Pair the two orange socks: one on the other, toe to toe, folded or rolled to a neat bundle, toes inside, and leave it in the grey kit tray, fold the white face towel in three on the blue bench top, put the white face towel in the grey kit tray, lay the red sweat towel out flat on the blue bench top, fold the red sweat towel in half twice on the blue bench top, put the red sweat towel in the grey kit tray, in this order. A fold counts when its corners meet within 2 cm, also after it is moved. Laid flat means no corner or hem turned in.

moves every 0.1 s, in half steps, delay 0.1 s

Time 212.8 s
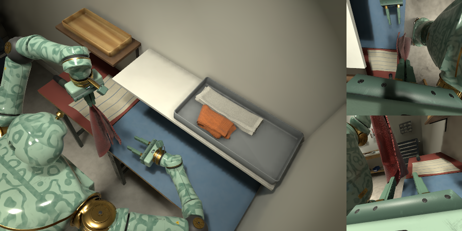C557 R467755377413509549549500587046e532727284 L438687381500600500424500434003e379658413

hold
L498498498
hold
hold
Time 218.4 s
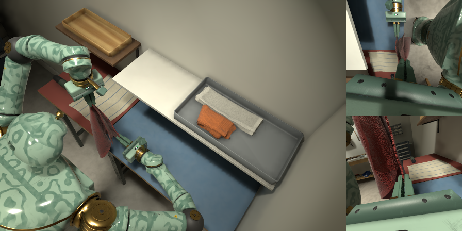C557 R452757385422509561562500579005e530734290 L438687381500600500424500435003e379658413

hold
hold
hold
hold
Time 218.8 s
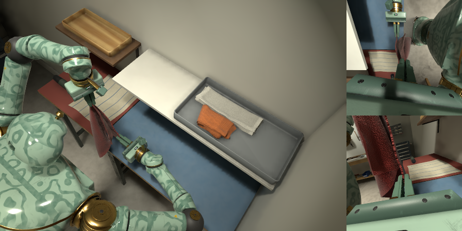C557 R452757385422509561562500579005e530734290 L438687381500600500424500435003e379658413

hold
hold
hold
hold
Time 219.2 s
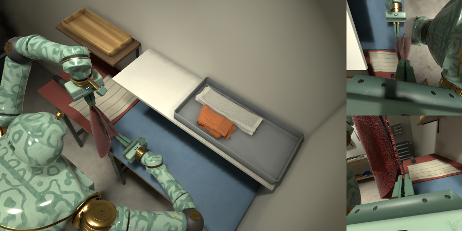C557 R452757385422509561562500579005e530734290 L438687381500600500424500435003e379658413

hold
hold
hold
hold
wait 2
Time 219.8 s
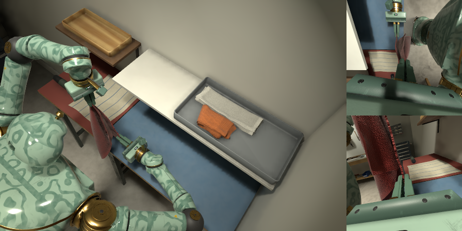C557 R452757385422509561562500579005e530734290 L438687381500600500424500435003e379658413

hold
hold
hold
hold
